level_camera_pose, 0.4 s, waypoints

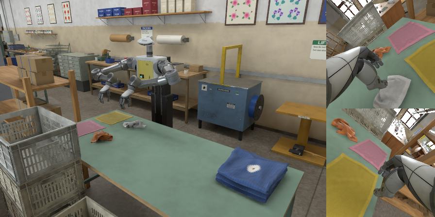R -549 646 2063, 0 100 -1, -65 0 -76, 50, tips 13 18 134, 25 84 135, 6 84 135, -11 84 131. L -325 626 1840, 1 100 -1, 65 0 76, 50, tips 13 -18 134, 25 -84 135, 6 -84 135, -11 -84 131. Base. Camera 1600, 0 33 94, 100 1 0
R363661766500600499435500424050t500500500i500500500m500500500r500500500 L419657710501600499565500576050t500500500i500500500m500500500r500500500 B500500500

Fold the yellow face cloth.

R363661765500600500435500424050i500499500 L419657709500600500565500576050 B499486500
